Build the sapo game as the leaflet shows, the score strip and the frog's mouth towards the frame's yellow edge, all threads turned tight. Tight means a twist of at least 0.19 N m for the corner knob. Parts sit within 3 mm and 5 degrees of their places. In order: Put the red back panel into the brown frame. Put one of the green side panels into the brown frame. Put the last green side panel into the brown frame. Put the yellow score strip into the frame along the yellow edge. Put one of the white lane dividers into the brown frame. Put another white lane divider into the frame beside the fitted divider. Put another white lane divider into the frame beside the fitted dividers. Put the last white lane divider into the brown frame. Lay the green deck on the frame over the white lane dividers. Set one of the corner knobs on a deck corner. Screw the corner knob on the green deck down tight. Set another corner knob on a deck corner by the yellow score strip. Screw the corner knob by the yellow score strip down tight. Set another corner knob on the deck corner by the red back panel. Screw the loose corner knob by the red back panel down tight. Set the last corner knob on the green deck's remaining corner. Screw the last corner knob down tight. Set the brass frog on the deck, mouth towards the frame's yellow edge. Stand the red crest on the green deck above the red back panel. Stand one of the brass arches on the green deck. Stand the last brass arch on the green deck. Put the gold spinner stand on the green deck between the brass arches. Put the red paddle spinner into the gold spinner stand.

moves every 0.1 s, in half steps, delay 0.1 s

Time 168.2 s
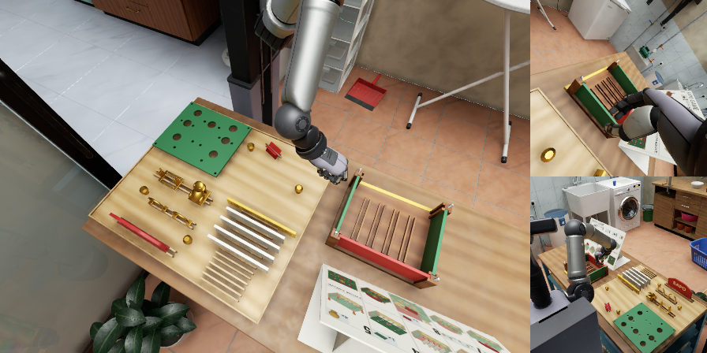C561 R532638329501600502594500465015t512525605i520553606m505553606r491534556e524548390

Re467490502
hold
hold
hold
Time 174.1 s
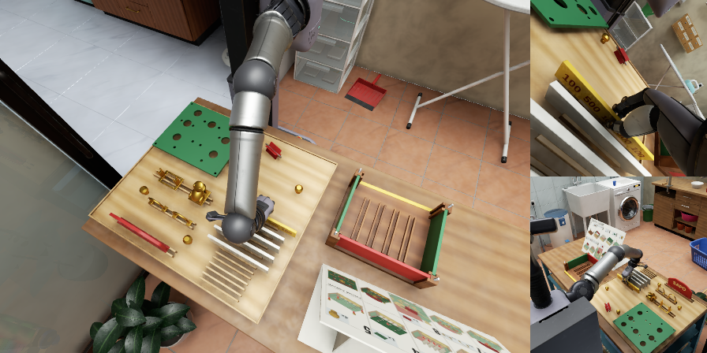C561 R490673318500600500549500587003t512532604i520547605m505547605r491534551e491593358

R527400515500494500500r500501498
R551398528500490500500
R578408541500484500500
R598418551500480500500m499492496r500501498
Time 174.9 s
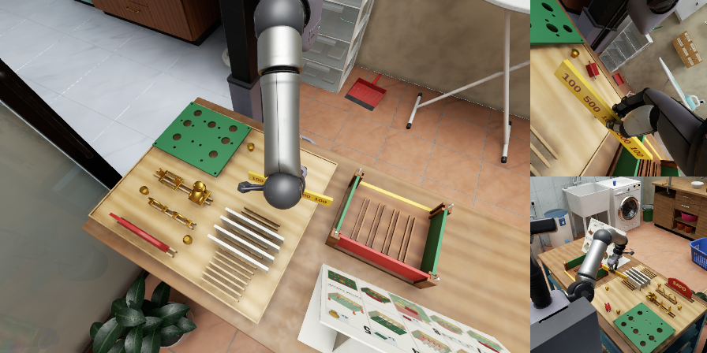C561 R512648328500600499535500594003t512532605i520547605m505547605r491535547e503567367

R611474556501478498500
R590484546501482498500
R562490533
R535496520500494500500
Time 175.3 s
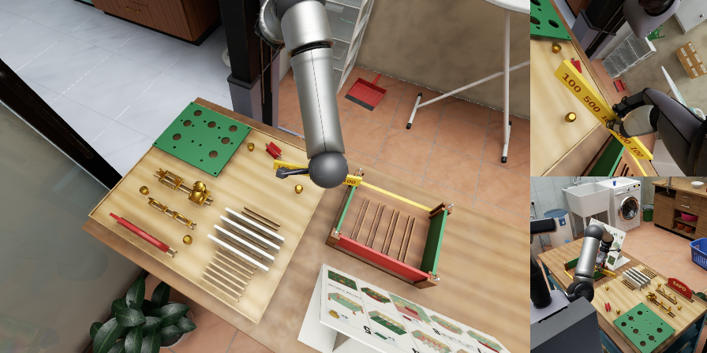C561 R528644336501600500524500597003t512532605i520547605m505547605r491535547e511561372

hold
hold
R501498503
hold
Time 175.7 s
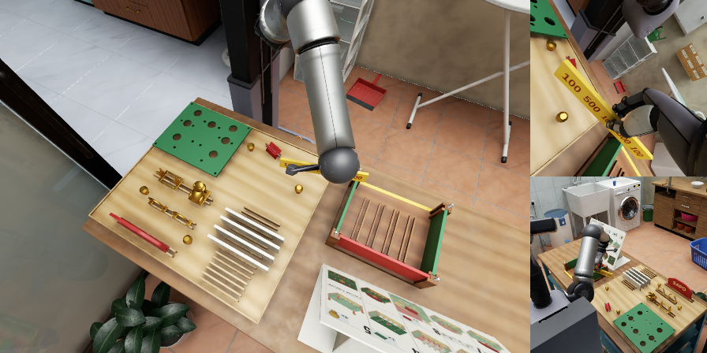C561 R531644337501600500522500597003t512532605i520547605m505547605r491535547e513560373

hold
B502502498
B508506491
B517513481
B527520471
B535526462
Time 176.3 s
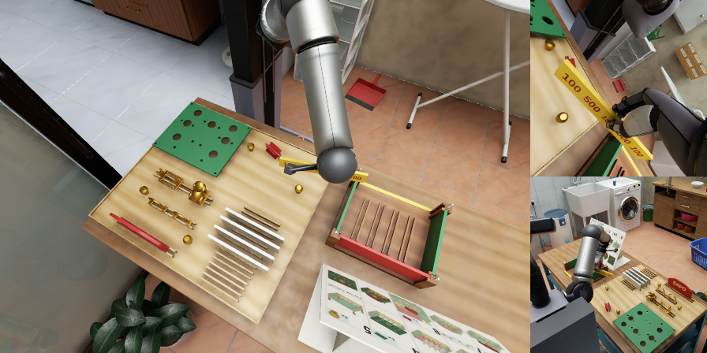C561 R531644337501600500525500597003t512532605i520547605m505547605r491535547e514560374

B542530454
B548534447
B553537443
B556539440
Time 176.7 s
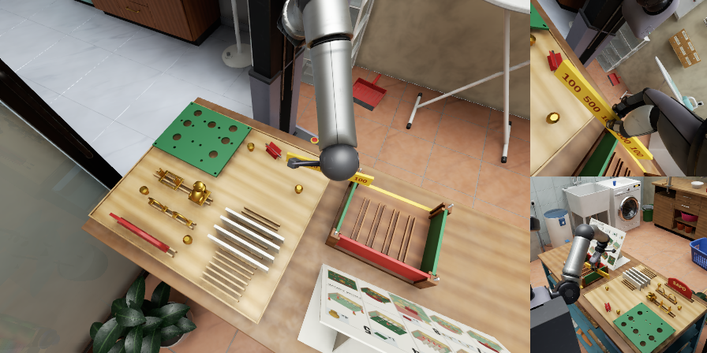C561 R535644338501600499537500593003t512532605i520547605m505547605r491535547e523560376

B557539439
B556538440
B553537442
B549535446
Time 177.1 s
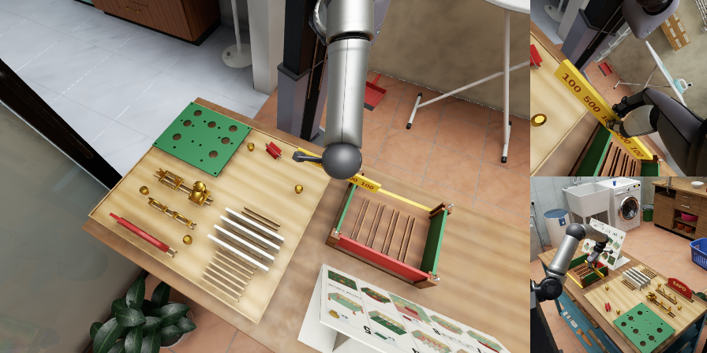C561 R540644337501600499553500585003t512532605i520547605m505547605r491535547e535560377

B544531452
B537526460
B528520469
B519514479
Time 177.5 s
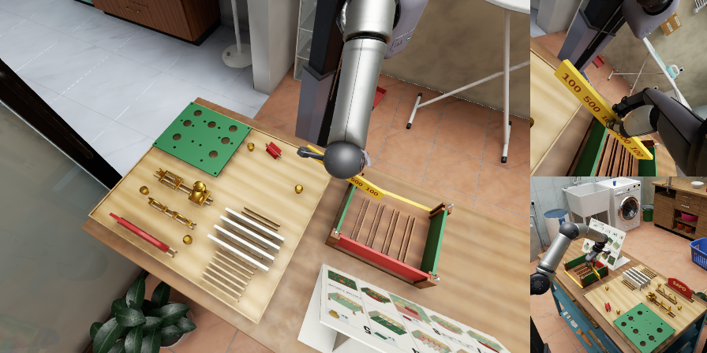C561 R544644336501600499564500576003t512532605i520547605m505547605r491535547e544560376

B510508489
hold
hold
hold
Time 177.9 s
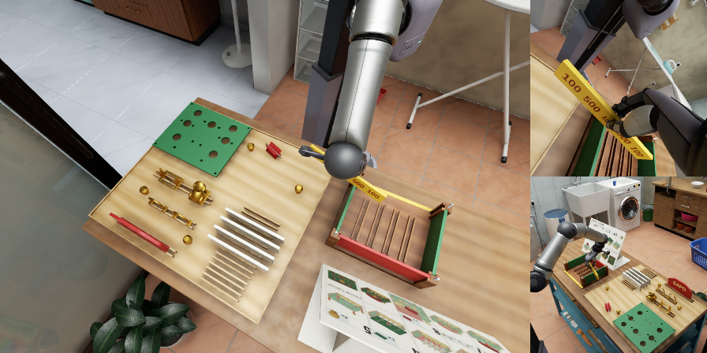C561 R545644335501600499568500574003t512532605i520547605m505547605r491535547e547560376

hold
hold
R526498499500496500500
R553498497500490500500
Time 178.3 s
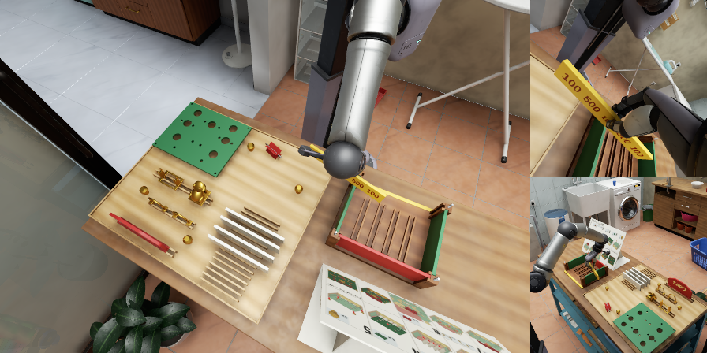C561 R545644335501600499567500574003t512532605i520547605m505547605r491535547e547560376

R591498492500484500500
R620498489498480499500
R640496488498476499500e570500484
R647498486498474499500e577504483
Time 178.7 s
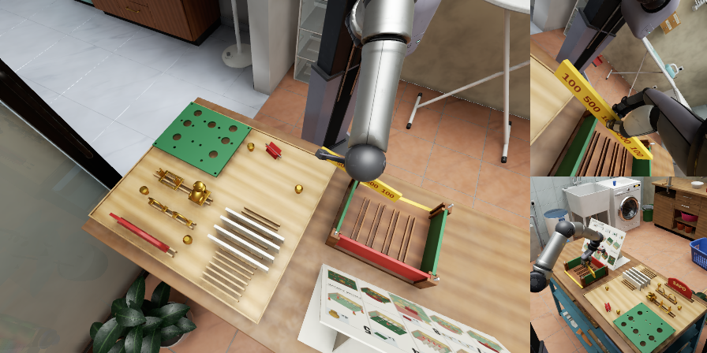C561 R556644334501600499562500578003t512532605i520547605m505547605r491535547e552559375

R649498487499474497500e583512481
R644500487499474497500
R618510490499480497500
R586520495499486497500
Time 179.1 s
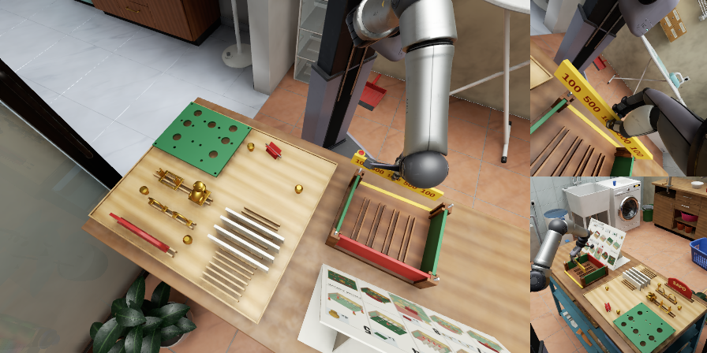C561 R578644332501600499551500586003t512532605i520547605m505547605r491535547e564560372

R548520497
R523514501500496500500
hold
hold
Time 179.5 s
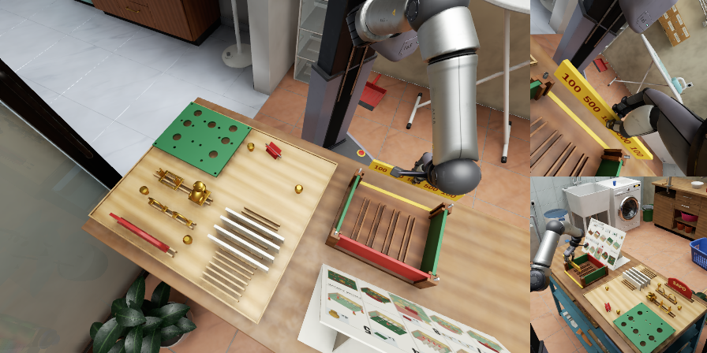C561 R589647331502600499545500589003t512532605i520547605m505547605r491535547e570563370

hold
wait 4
R499496504
hold
hold
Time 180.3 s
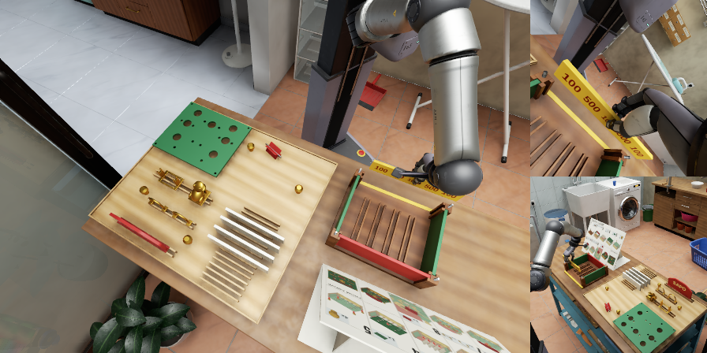C561 R589647331502600499545500589003t512532605i520547605m505547605r491535547e570563370

hold
hold
R499510502501500496500
R497520503500502494500
R493530502501502492500
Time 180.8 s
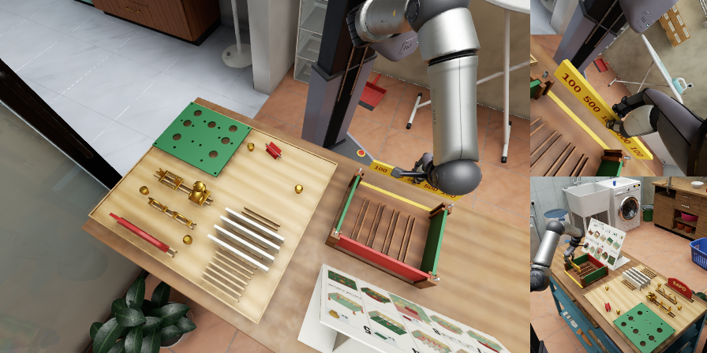C561 R589648331502600499545500589003t512532605i520547605m505547605r491535547e570563370

R493532502501504492500
R493532502503502493500
R495530502503502493500
R497522503502502494500
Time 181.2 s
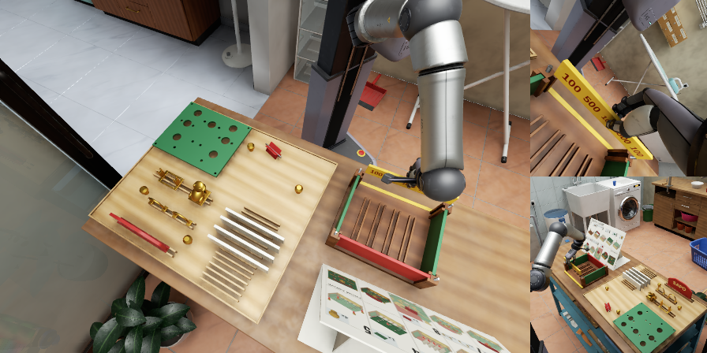C561 R588653331507600500546497589003t512532605i520547605m505547605r491535547e568566368

hold
hold
hold
hold
R499500502
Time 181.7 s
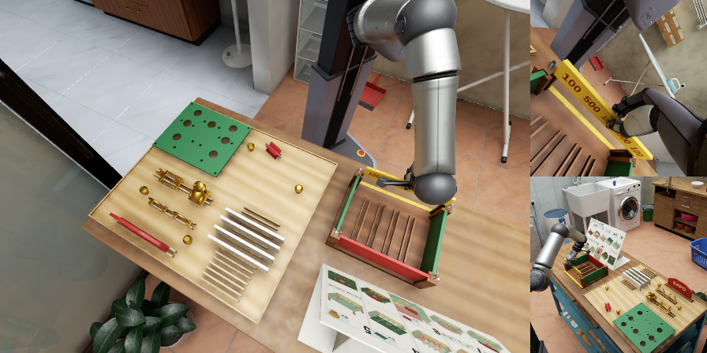C561 R588655331509600501547495588003t512532605i520547605m505547605r491535547e566568366

R499502502
R499504502
R501506503
R501508503
R501508503
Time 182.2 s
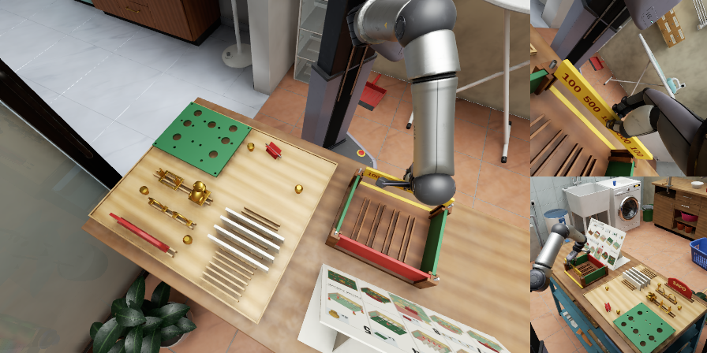C561 R587656331509600501547495588003t512532605i520547605m505547605r491535547e566569366

R499506504
R497502503
hold
R499500502501500503500
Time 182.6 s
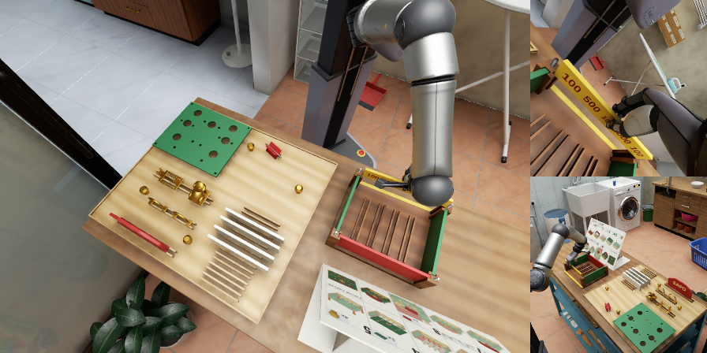C561 R587657331509600501547495588003t512532605i520547605m505547605r491535547e566569366

R501502503
hold
R501502503501500503500
R501502503501500503500
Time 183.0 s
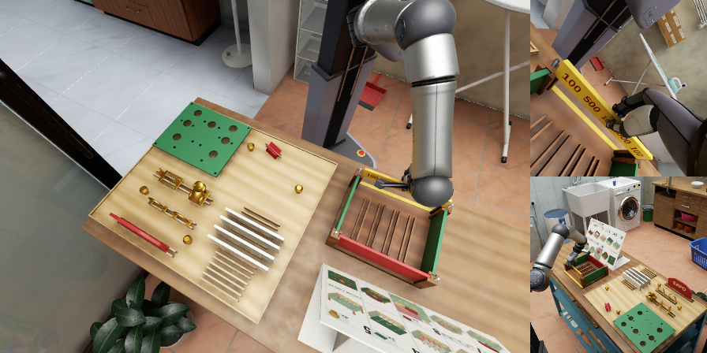C561 R587658331508600501547495588003t512532605i520547605m505547605r491535547e566570366

hold
R501500503501500503500
hold
hold
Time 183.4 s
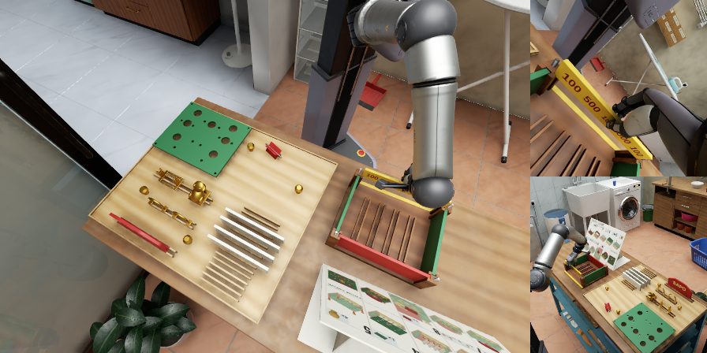C561 R587658331507600502547495588003t512532605i520547605m505547605r491535547e567570365

hold
R501514503
R501528503
R501544503
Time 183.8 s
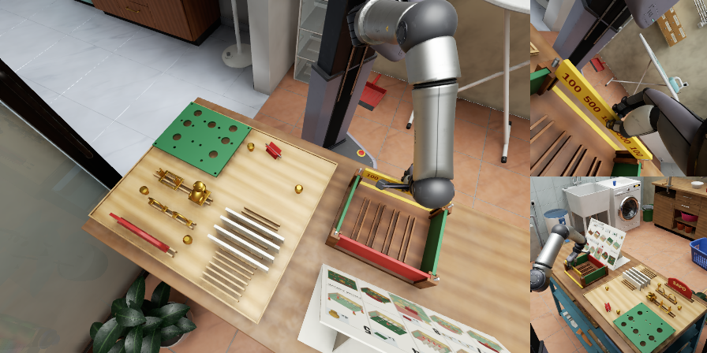C561 R587659331506600502547495588003t512532605i520547605m505547605r491535547e567571365

R499552502e509534482
R499558502
R499560502
R501556503
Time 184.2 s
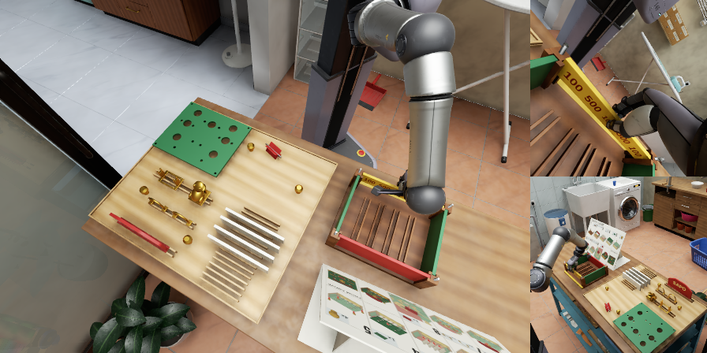C561 R587667331506600503547495588003t512532605i520547605m505547605r491535547e568575363

R499546502
R501530503
hold
hold
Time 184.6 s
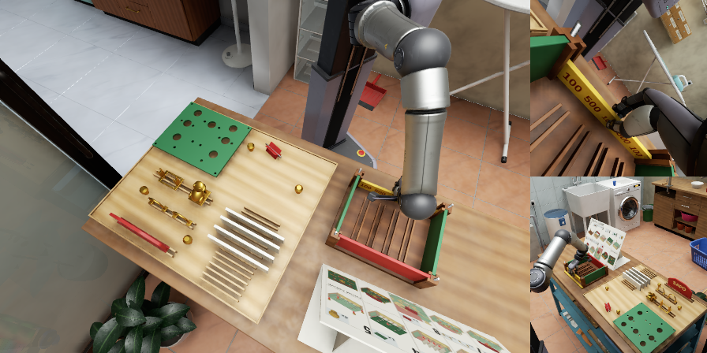C561 R587674331506600503547495588003t512531605i520547605m505547605r491535547e569580361

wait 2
Rt502509497i499496498m500496498
Rt500501500i500499500m500499500
Rt500498500i500501500m500501500
Rt500497500i500503500m500503500
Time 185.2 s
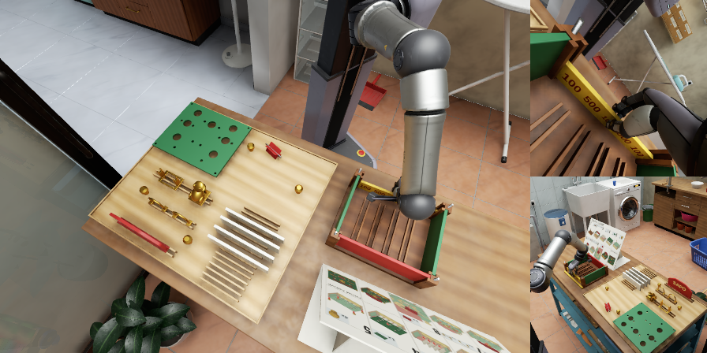C561 R587675331506600502547495588004t512531605i520547605m506548605r491535547e569581360

Rt500497500i500504500m500504500
Rt500496500i500505500m500505500r500499502
Rm500503500r500499504
Rr500499504
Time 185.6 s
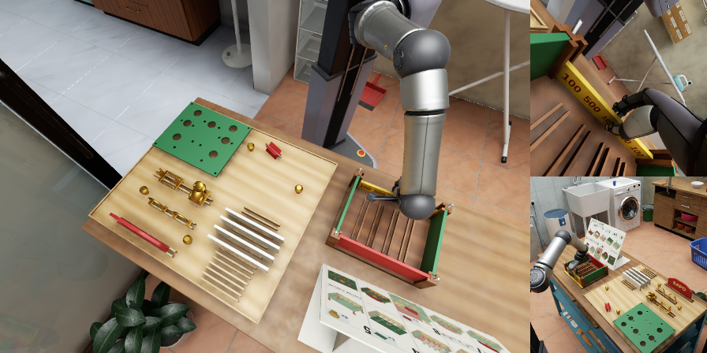C561 R587675331506600502547495588012t512527605i521551605m506552605r491535547e569581360

Rt501500500r500499505
Rr500499505
hold
Ri499500500
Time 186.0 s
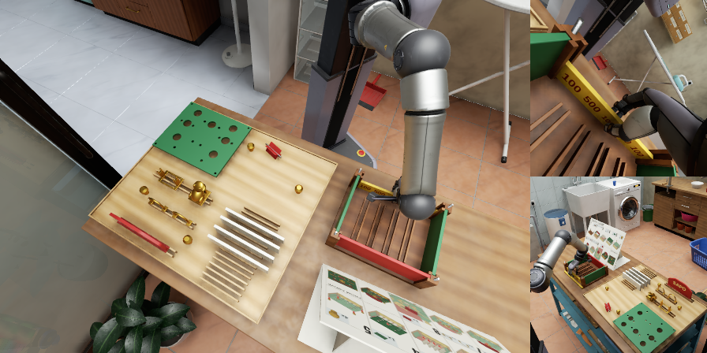C561 R587675331506600502547495588015t512525605i521553605m506553605r491533553e569581360

R499486502
R499464502
R499434502
R501408503e496442526
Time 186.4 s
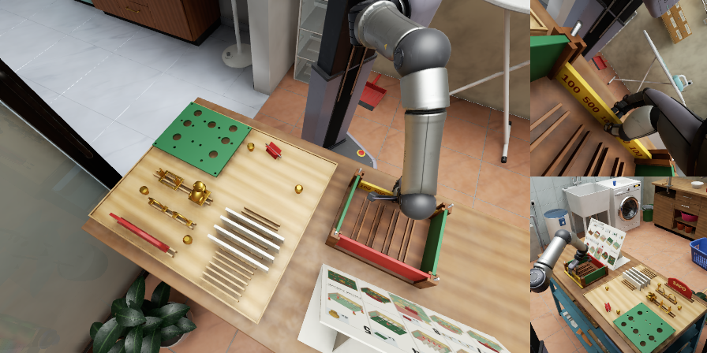C561 R587673331506600502547495588015t513526605i520553605m506553605r491533555e569580361

R499392502500502500500e494434532
R494382500500506500500e490432537
R482396497500516500500
R465426491502528501500
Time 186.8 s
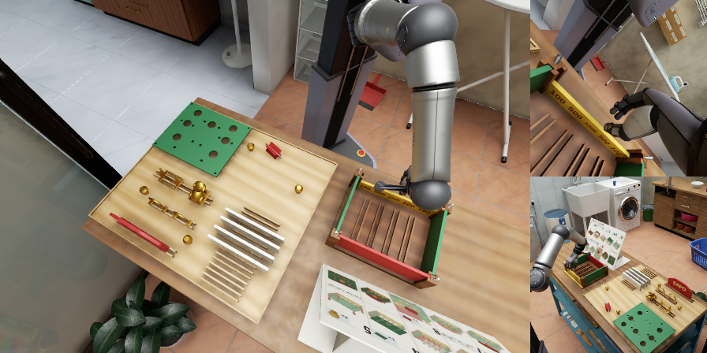C561 R587658331506600502548495588015t513526605i520553605m506553605r491533555e568570365

R450458485502540501500
R441480481502548501500
R437492480501550503500
R437496480499552502500
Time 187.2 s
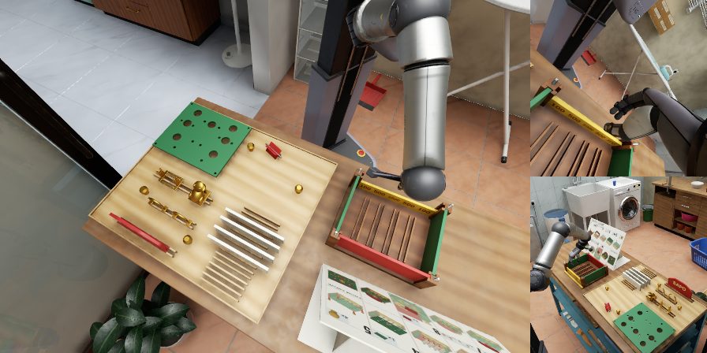C561 R581649329506600501563495578015t513526605i520553605m506553605r491533555e562565369

R436498482499552502500
R437498480499552502500e460496508
R436500482501552503500e464498510
R437498480501552503500e467500508
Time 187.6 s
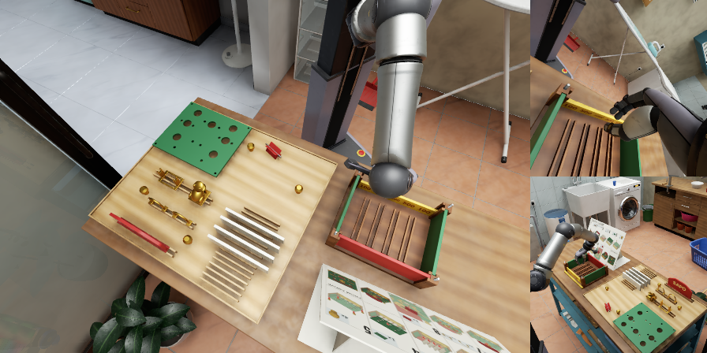C561 R570649325506600500582496557015t513526605i520553605m506553605r491533555e554564370

R437498480500552500500e464500510
R437498480500552500500
R437500480499554502500
R437498480501554503500
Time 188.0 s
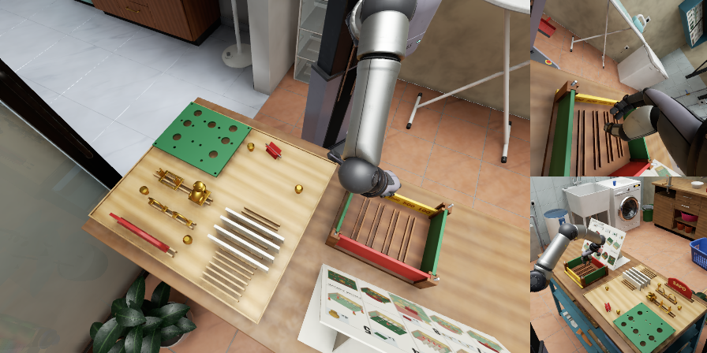C561 R560649322505600499595496532015t513526605i520553605m506553605r491533555e549564371

R437498480501552503500
R435498479499552502500
R435498479499552502500
R437500480499552502500
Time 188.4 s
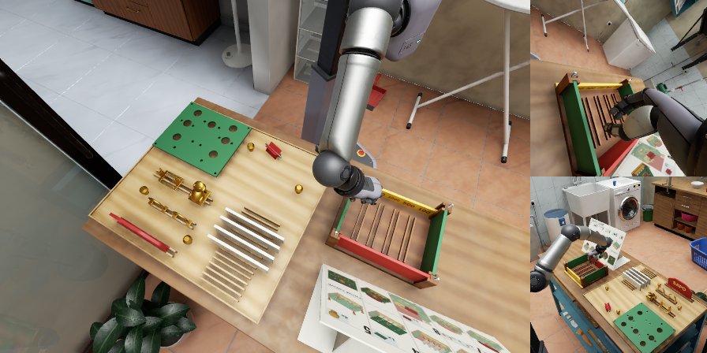C561 R550649318503600498600497504015t513526605i520553605m506553605r491533555e544564373

R446498483500544500500
hold
R484498496500514500500
hold
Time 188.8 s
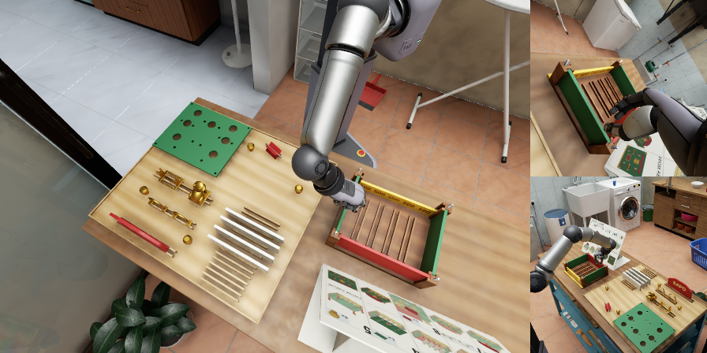C561 R542649315503600497598497480015t513526605i520553605m506553605r491533555e540564375

hold
hold
R482498495499516502500
R462498487499532502500e496502500
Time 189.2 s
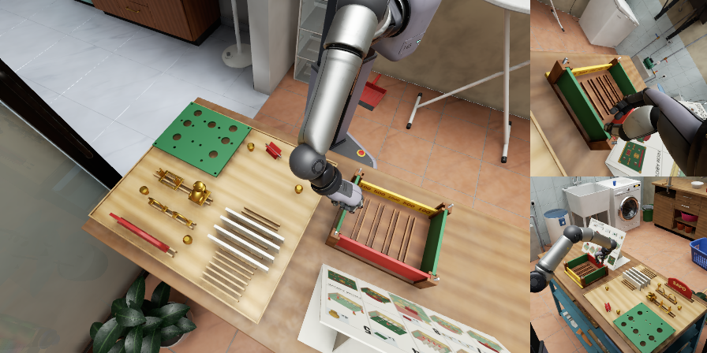C561 R541649315502600497597497477015t513526605i520553605m506553605r491533555e540564375

R447498482500544500500
R439500481502550501500
R437504480502552501500
R435506479502552501500
